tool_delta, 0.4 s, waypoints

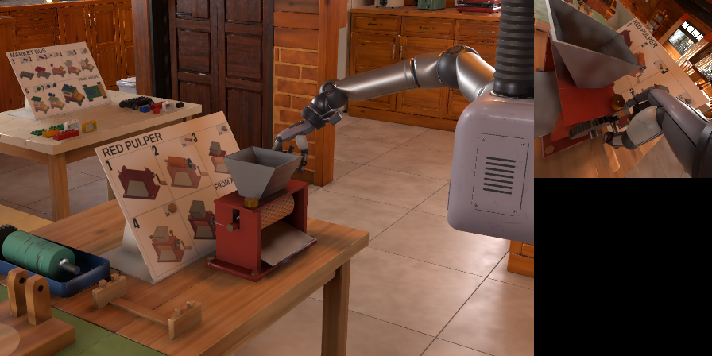R 52 486 1538, -5 98 -18, -100 -5 -1, 32, tips 12 11 104, 11 74 105, 6 37 62, -8 34 55. Base. Camera 656, 0 32 95, 100 -1 0

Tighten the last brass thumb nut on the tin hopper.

R534506506500500499495t500500500i503490500m500500499r500500500 B500500500
